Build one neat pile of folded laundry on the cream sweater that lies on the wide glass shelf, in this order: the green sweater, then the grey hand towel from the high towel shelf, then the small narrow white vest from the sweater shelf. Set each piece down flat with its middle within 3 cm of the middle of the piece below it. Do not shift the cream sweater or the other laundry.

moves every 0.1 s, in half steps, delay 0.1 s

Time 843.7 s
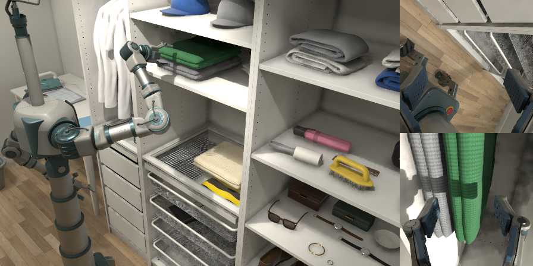C530 R466633656566530569521405522071e459672569 L332865689566573517575434495096e255760657

R536506526495500505500
R529506523496500503500
R522506518
R517504513
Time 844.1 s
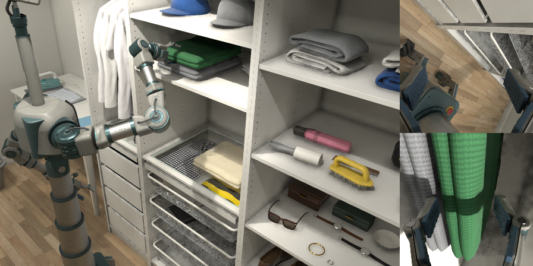C530 R474635663565534568524406524071e458672573 L332865689566573517575434495096e255760657

R512504510
R507502507500500500500
R504500501
hold
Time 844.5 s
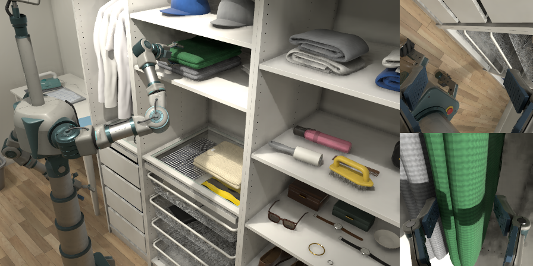C530 R476636665565534567524406525071e458673574 L332865689566573517575434495096e255760657

R502500500
R502500500502500500460
R502498500502500500460
R502498500500500500460
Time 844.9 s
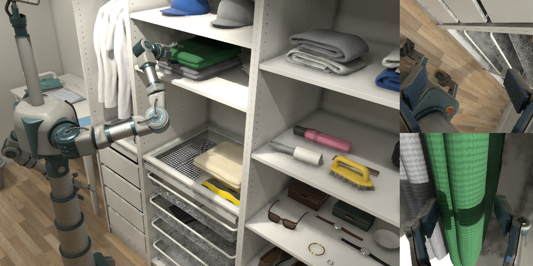C530 R476636665565534567524406524071e458673574 L332865689566573517575434495096e255760657

R500498500
hold
R502498500502500500460
R502496500502500500460
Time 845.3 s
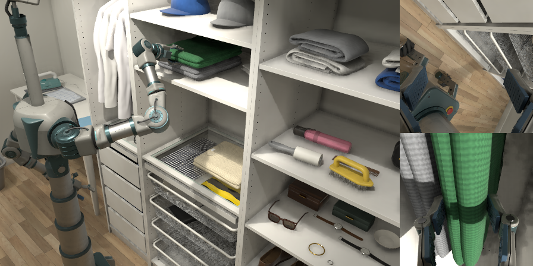C530 R476636665565535567524406525049e458673574 L332865689566573517575434495096e255760657

R500496498502500498490
R500496498502500498490
R500496498502500500490
hold
hold
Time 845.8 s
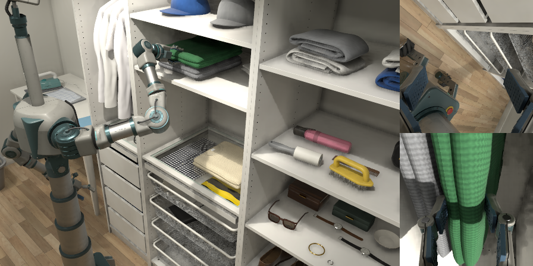C530 R476637665565534567524406525048e458673574 L332865689566573517575434495096e255760657

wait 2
R494490491504500497500
R484484483505500495500
R472486469
R459492455504500497500
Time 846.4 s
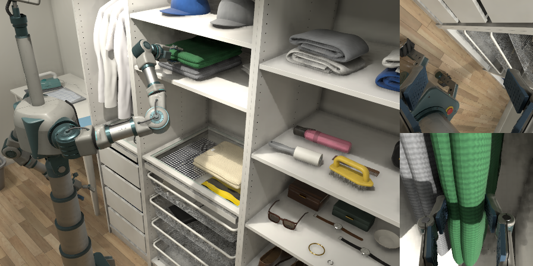C530 R475636663566532568523405523048e459673572 L332865689566573517575434495096e255760657

R454496450
R454498452e505510483
R469498465502500498500e504508487
R482502481503500495510
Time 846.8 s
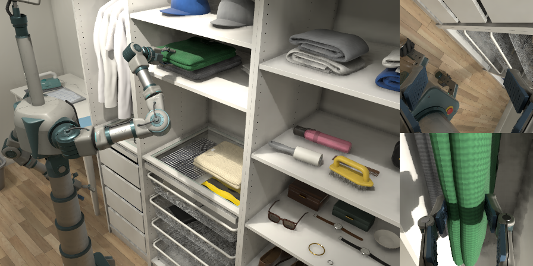C530 R465636654566531568522405522048e460674568 L332865689566573517575434495096e255760657

R492502491505500495500
R497502494505500495523
R500502498505500495500
R502502500507500495500
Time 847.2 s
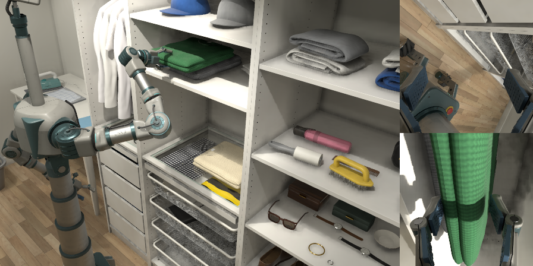C530 R464637653567527569519404520066e460675566 L332865689566573517575434495096e255760657

R508504509509500492500
R515506515510500490500
R517506515510500490500
R512502510507500493500
